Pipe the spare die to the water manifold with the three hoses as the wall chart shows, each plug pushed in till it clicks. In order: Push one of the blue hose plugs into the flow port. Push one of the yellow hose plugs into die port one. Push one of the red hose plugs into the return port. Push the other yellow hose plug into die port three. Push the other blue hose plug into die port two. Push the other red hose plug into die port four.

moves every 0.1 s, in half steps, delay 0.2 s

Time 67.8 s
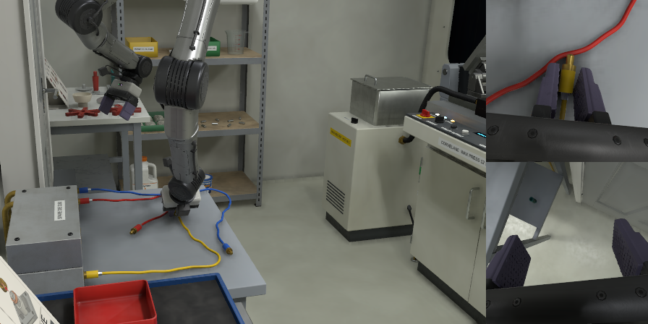C519 R398623710463581454422500563094e387539671 L459666623477572566594500533015e471563550

hold
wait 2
L504492490
L507480478
L504456467500494500500
L498436466500486500500
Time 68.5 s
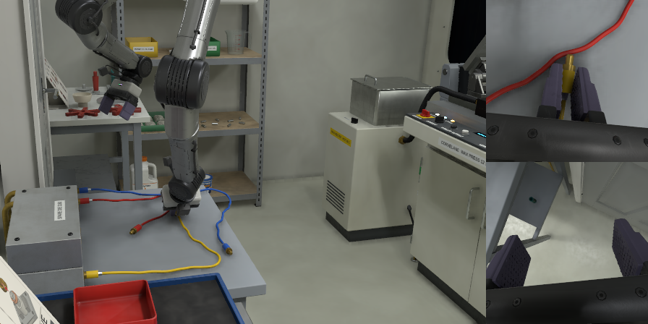C519 R398623711463581454422500563094e387539671 L459664620477572565594500533014e472561548

L494438461500476500500
L486448458500466500500
L478458456502462501500
L475464449502462501500
L477470446500462500500
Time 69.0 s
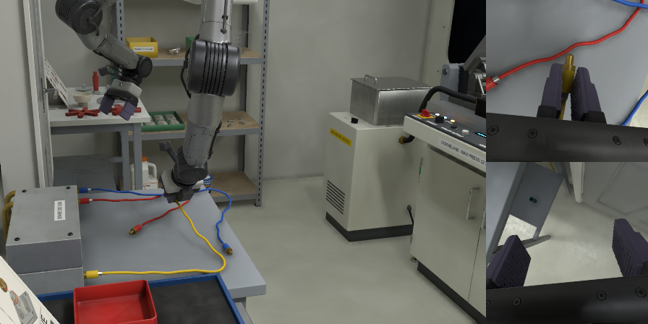C519 R398623710463581454422500563094e387539671 L456649609461572558583500556014e490551535

L477476443500462500500
L475480442500464500500e515476483
L476482440500464500500e512478484
L476484440499462502500e513480487
L477488438500462500500
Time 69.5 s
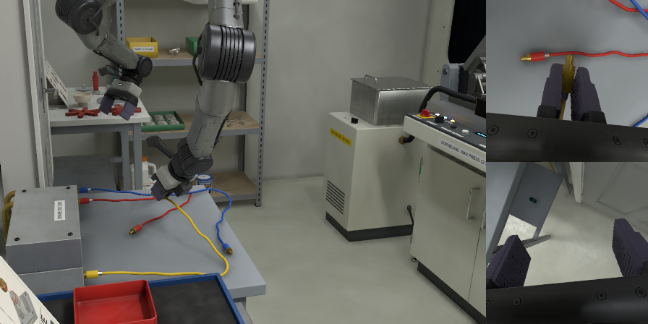C519 R398623710463581454422500563094e387539671 L450643593444572541559500581014e495543530

L475490437500462500500
L477492436500462500500
L477494438500462500500
L474496436499462502500
L474496436500464500500
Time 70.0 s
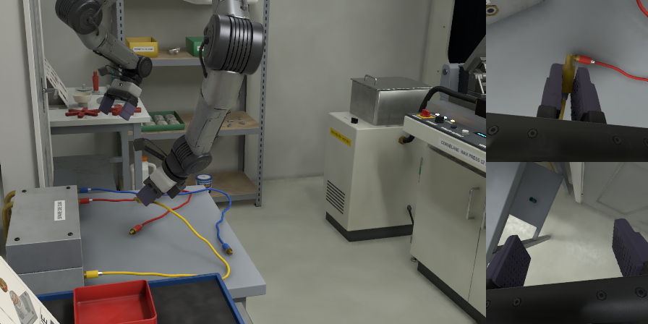C519 R398623710463581454422500563094e387539671 L443640576433572518525499597014e498539527

L475498437498464499500
L475500437498462499500
L474502439500462500500
L474502439500462500500
L473504438500466500500
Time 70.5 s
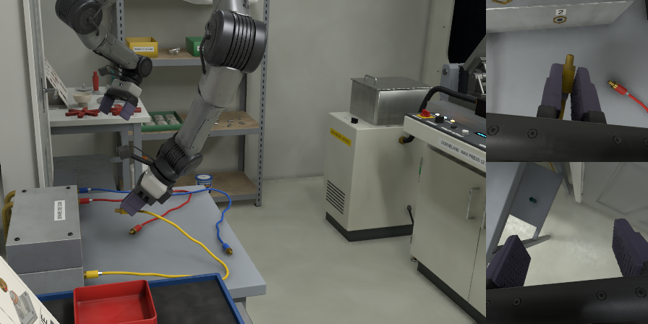C519 R398623710463581454422500563094e387539671 L436640558431572493490500599014e498538527

L469510440500476500500
L466514445500488500500
L471514460
L479514477498498499500
L489508491
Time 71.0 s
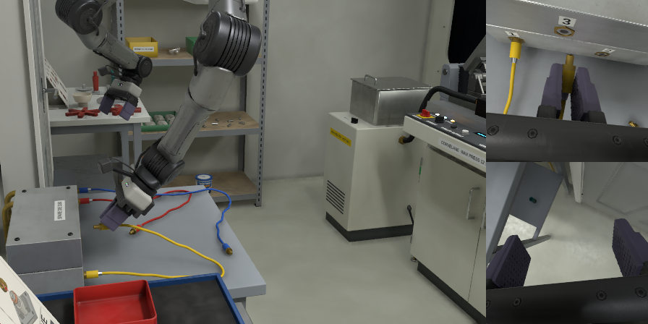C519 R398623710463581454422500563094e387539671 L428642543434572480471499596014e495540527

hold
L501500498
hold
L499500502
L492500497500498500500
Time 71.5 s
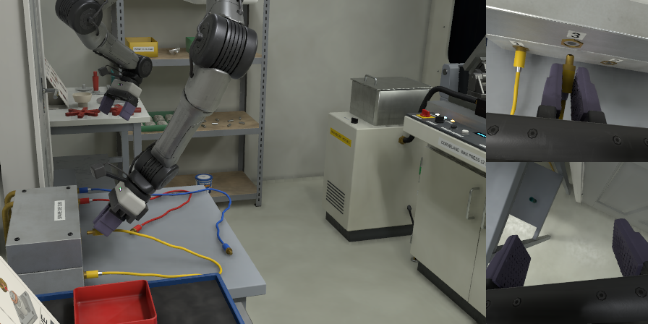C519 R398623710463581454422500563094e387539671 L427644542434572480471500596014e494541528

L485498493
L481498493500498500500e485498498
L483500494
L476498492499498502500
L473494490498500503500
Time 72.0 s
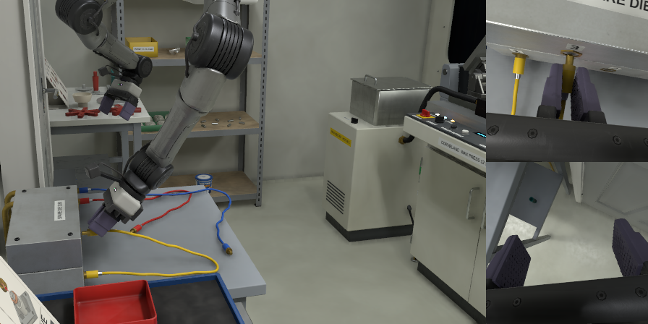C519 R398623710463581454422500563094e387539671 L423644541434572479469500595014e491541528

L465492488499500506500
L461490487
hold
L470492488
L482494491
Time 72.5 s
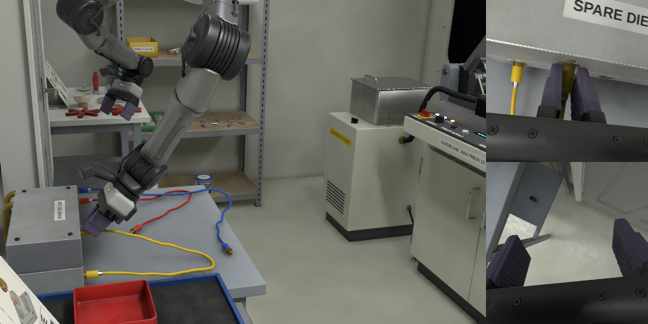C519 R399623711463581455422500563094e387539671 L420644540434573479469500595014e489541528

L490496494498498503500
L499498497500498500500
L507500500
L509500501
hold
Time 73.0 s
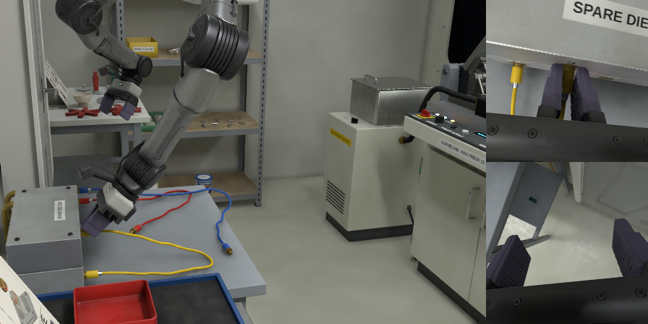C519 R398623711463581454422500563094e387539671 L420644540434572479469500595014e490541528

L509500501499500497500
hold
hold
L509500501501500498515
hold
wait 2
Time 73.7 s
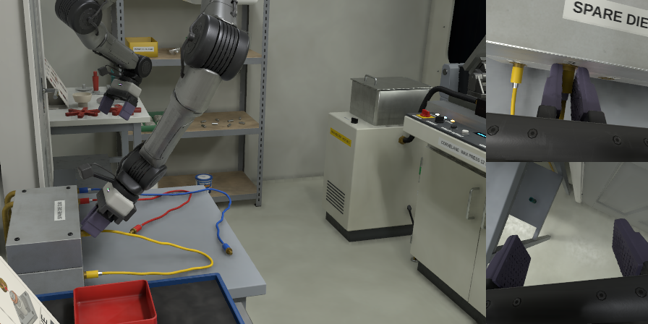C519 R398623710463581454422500563094e387539671 L420643540434572479470500595014e490541528

L504500500
hold
L502500501500500500504
L510492504
L519484507500498500506
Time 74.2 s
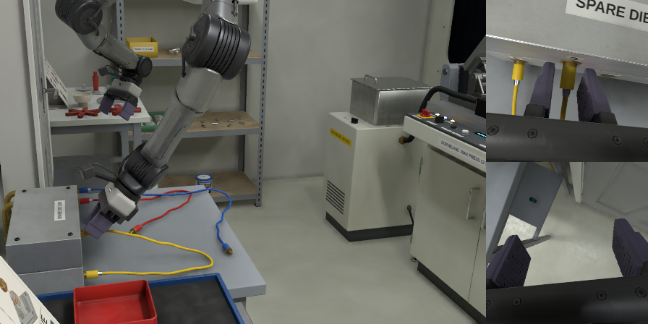C519 R398623710463581454422500563094e387539671 L422644540435573479469500595032e490541528

L535480512500490500500
L549482516500480500507
L554486520499472502500
L552488519499466502506
L552492519500462500500
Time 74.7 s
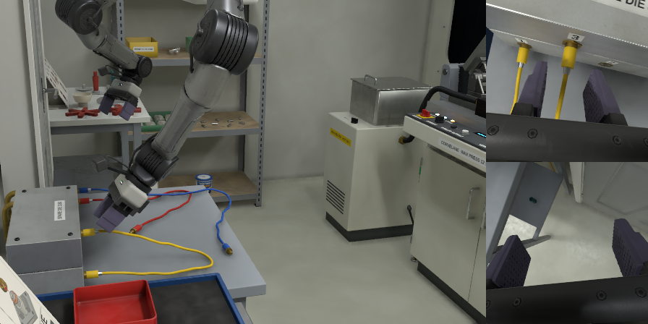C519 R398623710463581454422500563094e387539671 L431639543437573472459500591046e496539527

L552494519500462500500
L554494520500464500500e511512509
L556496521500464500500
L554498520500462500500
L556500521498462499503
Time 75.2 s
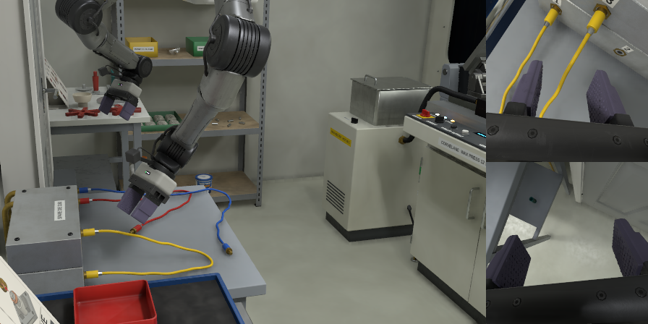C519 R398623710463581454422500563094e387539671 L445637549450572452430500572052e501541529

L556502521498464499500
L556502521500464500500
L556502521499462502500
L554504522500462500500
L554506522500464500500
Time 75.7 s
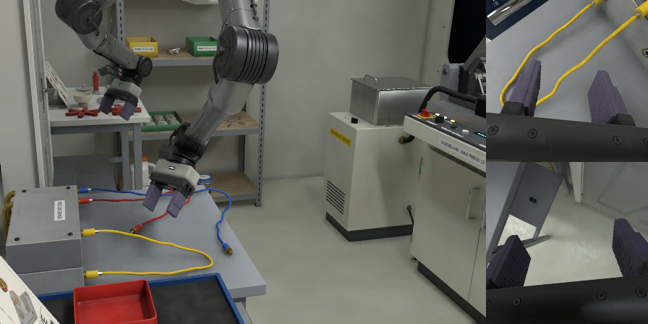C519 R398623710463581454422500563094e387539671 L461637554470572438410500543055e506547534

L554508522498464499500
L556510523498462499500
L556510523500462500500
L554512522500464500500
L554514522500464500500
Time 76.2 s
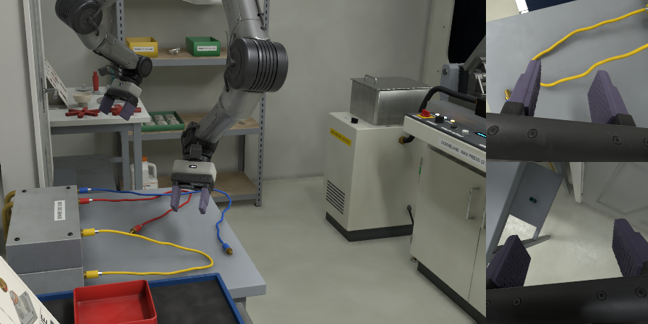C519 R398623710463581454422500563094e387539671 L476639561494572431400500508055e511552540

L553520524500462500500e511516524
L550524522498464499500e511518524
L544528520498468499500
L540534518500472500500
L526534511
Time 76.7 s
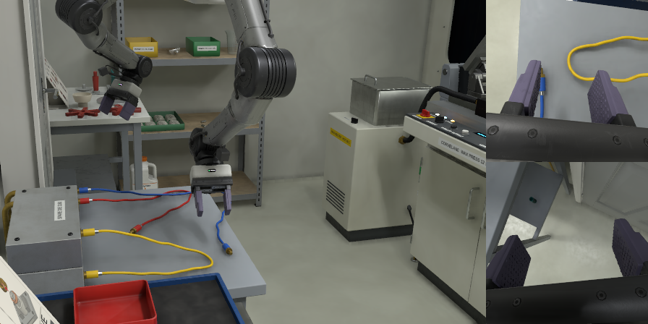C519 R398623710463581454422500563094e387539671 L491644567518571432404500474055e515557547

L511528505501496498500
L503516502
hold
hold
hold
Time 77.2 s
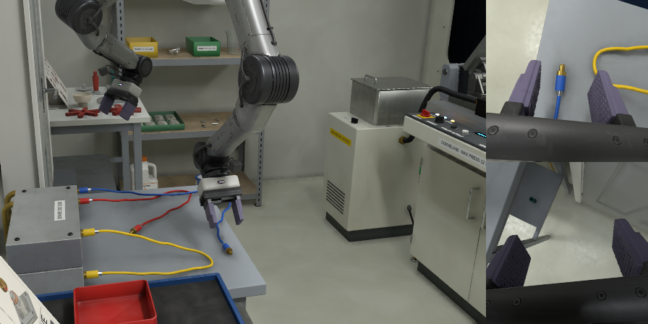C519 R398623710463581454422500563094e387539671 L496651569525571435407500464055e516560551

L500508500500500500471
L502520501500498500500
L501536503
L501548503499496502500
L501548503
L501538503
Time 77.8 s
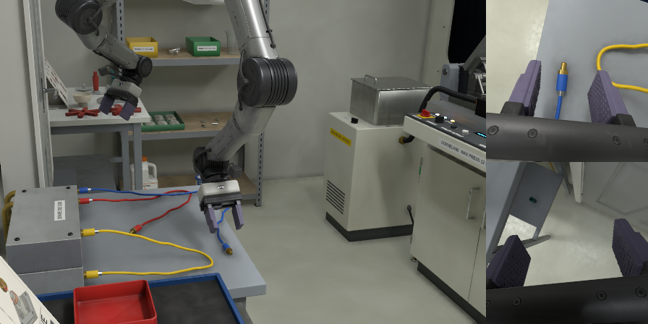C519 R398623710463581454422500563094e387539671 L496657569526571435407500463049e514564556

L502528501
L502520501
L500510500
hold
hold
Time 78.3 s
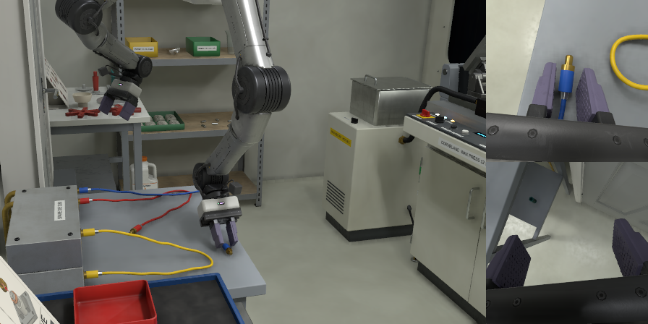C519 R398623710463581454422500563094e387539671 L496666570526571435408500462026e512567560

L500500500501500498474
hold
hold
hold
hold
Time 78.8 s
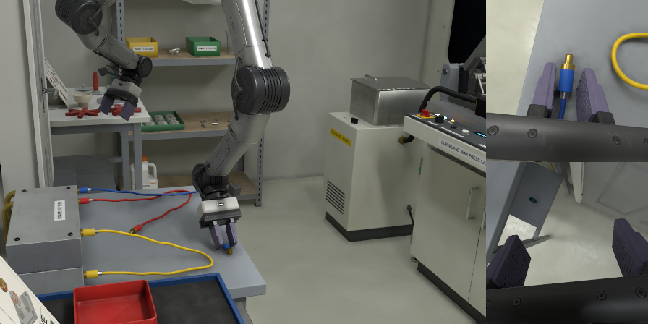C519 R398623710463581454422500563094e387539671 L496666570527571435407500462021e512567560

hold
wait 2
L496490500500502500500
L488476500500506500500
L474462500500514500500
L462454500499522502500
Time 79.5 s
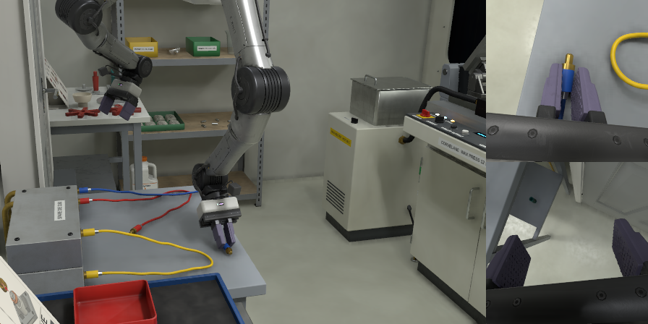C519 R398623710463581454422500563094e387539671 L495664570526571435407501463014e512566558

L455468500499528502500
L455486500500534500500
L454494502500536500500
L454496502500536500500
L455496500500536500500
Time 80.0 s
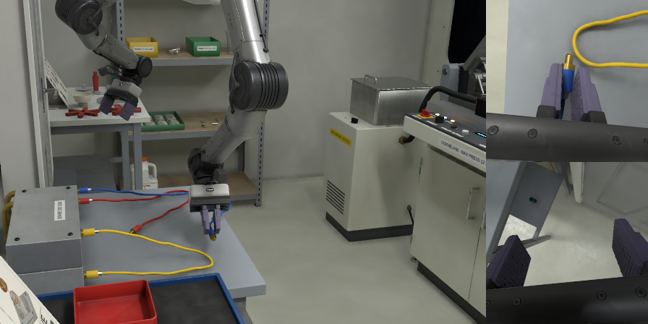C519 R398623710463581454422500563094e387539671 L484656570509572431401500488014e509564554

L454496502500536500500e475496487
L456496503500536500500e474496486
L456494503500536500500
L457494501500536500500
L454496502500536500500
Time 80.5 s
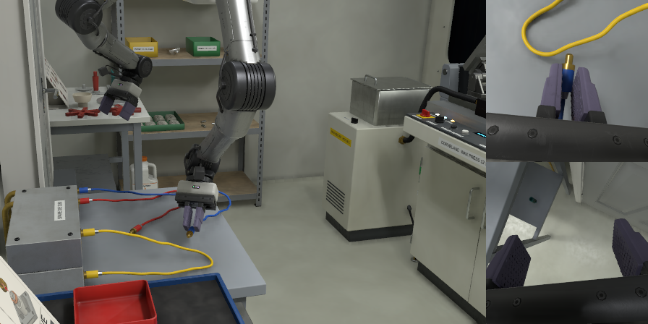C519 R398623710463581454422500563094e387539671 L472655571484572432403500522014e503563550

L453496504500536500500
L454496502502536501500
L453498496502536501500
L449500491500536500500
L442504487500536500500
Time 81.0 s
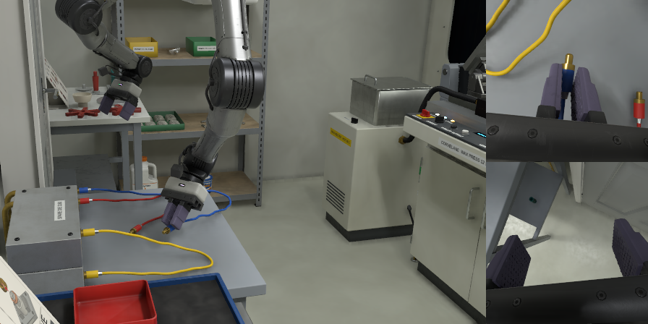C519 R398623710463581454422500563094e387539671 L459654571462572442416500554014e498561546

L440506483500536500500
L440506479500536500500
L438506475500536500500
L434508473500536500500e462482481
L433510472500536500500
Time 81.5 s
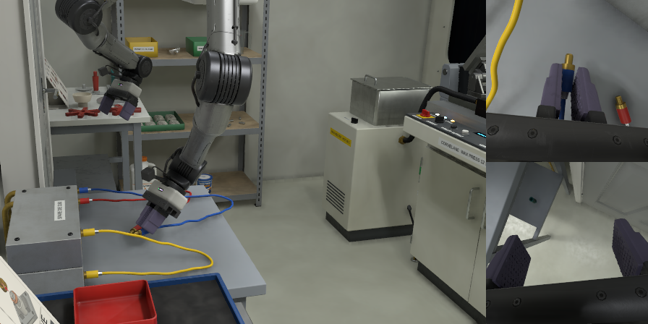C519 R398623710463581454422500563094e387539671 L443655567444571458439500580014e491557541

L430512475500534500500
L435512483501530498500
L449510491501520498500
L467508496500512500500
L484504499
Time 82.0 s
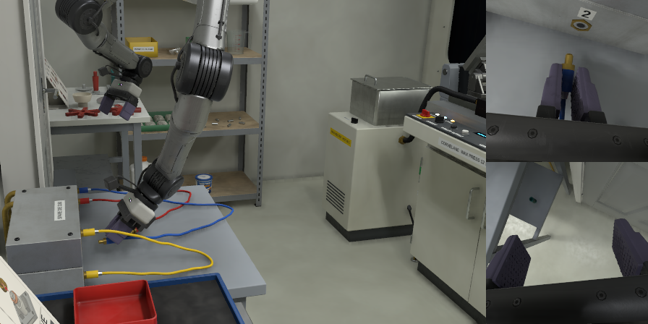C519 R398623710463581454422500563094e387539671 L424659560434572477467500594014e481555539

hold
hold
hold
L492500497
L484500495500502500500
L480498494
